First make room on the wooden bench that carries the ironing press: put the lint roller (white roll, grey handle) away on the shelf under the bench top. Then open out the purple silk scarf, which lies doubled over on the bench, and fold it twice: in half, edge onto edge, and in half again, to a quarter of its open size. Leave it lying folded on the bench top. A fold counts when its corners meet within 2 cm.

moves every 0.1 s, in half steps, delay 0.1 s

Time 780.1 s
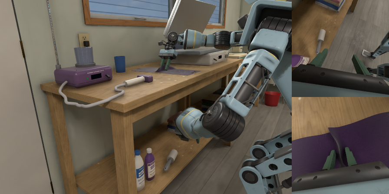C516 R524551562468586461424501565031e616508563 L553636489529577557589500455078e555565388

hold
hold
hold
R502508501500500500494
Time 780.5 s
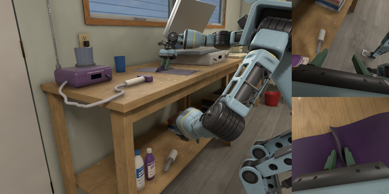C516 R524551562468587461424501565026e616508563 L553636489529577557589500455078e555565388

hold
R500508500501500498496
hold
hold
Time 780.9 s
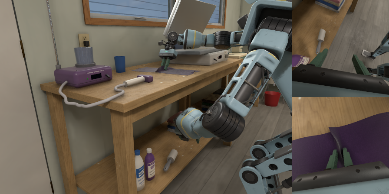C516 R524551562468587462424501565018e616508563 L553636489529577557589500455078e555565388

hold
R499508502500502500494
hold
R502508501500500500496
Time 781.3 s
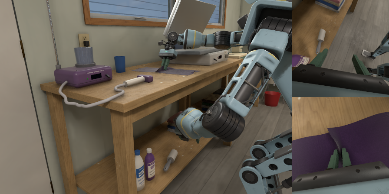C516 R524551562468587462424501565013e616508564 L553636489529577557589500455078e555565388

hold
hold
hold
R499506502499500497497
hold
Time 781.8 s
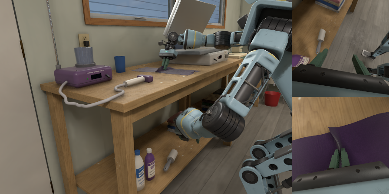C516 R524551562467586462424500565008e616509564 L553636489529577557589500455078e555565388

R500506500501500498497
hold
hold
R500506500500500500504
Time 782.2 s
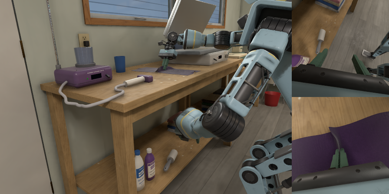C516 R524551562468587462424501565002e616508563 L553636489529577557589500455078e555565388

hold
hold
hold
hold
R501480498
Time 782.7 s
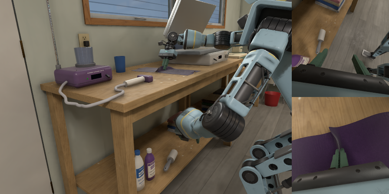C516 R524551562468587461424501565002e616508564 L553636489529577557589500455078e555565388

R503454499
R504432498
R503426495500502500500
R504424493
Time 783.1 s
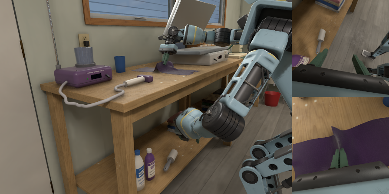C516 R525541562468587462424501565002e616504564 L553636489529577557589500455078e555565388

R507426493
R511426488
R513426485
R518428481
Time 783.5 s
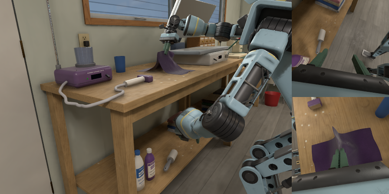C516 R527524560468587462425501566002e617496565 L553636489529577557589500455078e555565388

R521432476
R523436472
R527440470
R533446462
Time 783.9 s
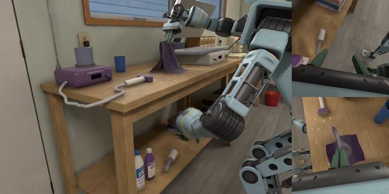C516 R532508554468587462425500566002e621489568 L553636489529577557589500455078e555565388

R538454458
R542464456500498500500
R545472455
R547478452498498499500
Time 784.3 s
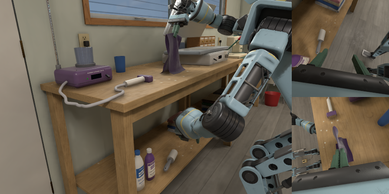C516 R540500546468587463424500565002e625487572 L553636489529577557589500455078e555565388

R546482449
R545488451498498499500
R546492454500498500500
R546496454500496500500
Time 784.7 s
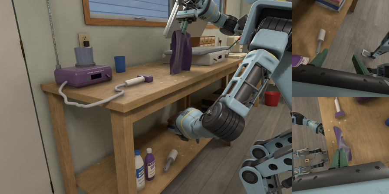C516 R550497535468587462424500565002e630487576 L553636489529577557589500455078e555565388

R546498454
R542500459
R535500466
R521500480498498499500
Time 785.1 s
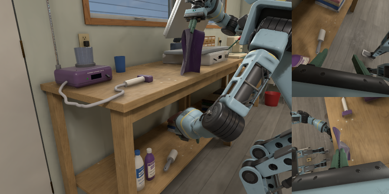C516 R560496525468587462423500564002e634488580 L553636489529577557589500455078e555565388

R507500493
hold
hold
hold
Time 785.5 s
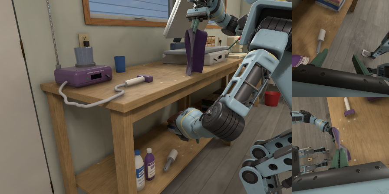C516 R561496524469587461422501563002e635488580 L553636489529577557589500455078e555565388

hold
hold
hold
hold
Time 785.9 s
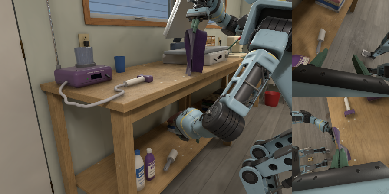C516 R561496524469587461422501563002e635488580 L553636489529577557589500455078e555565388

hold
hold
hold
hold
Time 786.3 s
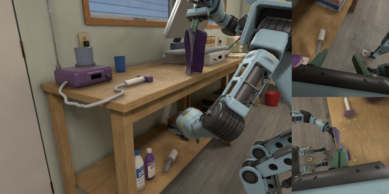C516 R561496524469587461422501563002e635488580 L553636489529577557589500455078e555565388

hold
hold
R480496515
R460494531
R450502539502500501500
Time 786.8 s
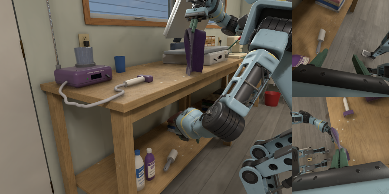C516 R557496528469587461422501563002e633488578 L553636489529577557589500455078e555565388

R449508540
R450516541
R451522540
R453530538501500503500
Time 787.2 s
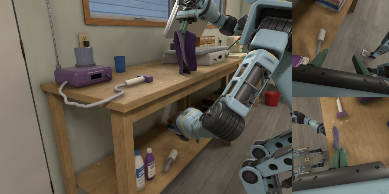C516 R546499536469587461422500563002e628488575 L553636489529577557589500455078e555565388

R455534537
R456538536502500504500
R456538536504502505500
R458542534506502506500
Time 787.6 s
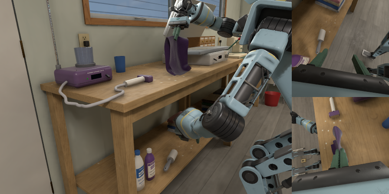C516 R538506543467587462422498563002e625490573 L553636489529577557589500455078e555565388

R460544534507500507500
R460544534507500507500
R462544532508500510500
R462546532508500510500
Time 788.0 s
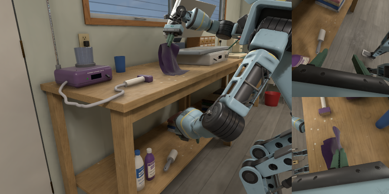C516 R529515550463586466423491563002e622494570 L553636489529577557589500455078e555565388

R462548532509500511500
R460546531509500511500
R463548530509502511500
R463548530511502512500
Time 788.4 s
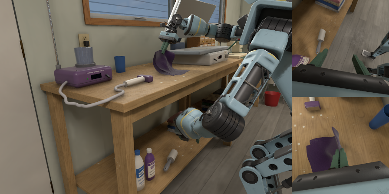C516 R519527558455585472424480562002e618499567 L553636489529577557589500455078e555565388

R463548530512500515500
R463548533512500515500
R464548531512500515500
R463548530512500515500
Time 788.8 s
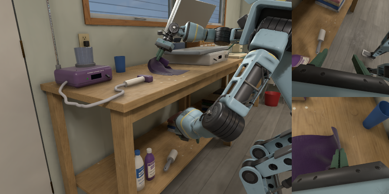C516 R511538564446582479427467559002e616504564 L553636489529577557589500455078e555565388

R463548530512500515500
R468544526511502512500
R473536523509502511500
R484522513507500507500
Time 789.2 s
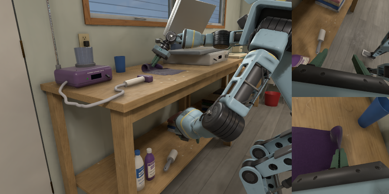C516 R505546569439578485430457557002e613508560 L553636489529577557589500455078e555565388

hold
hold
hold
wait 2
R504484493498500496500
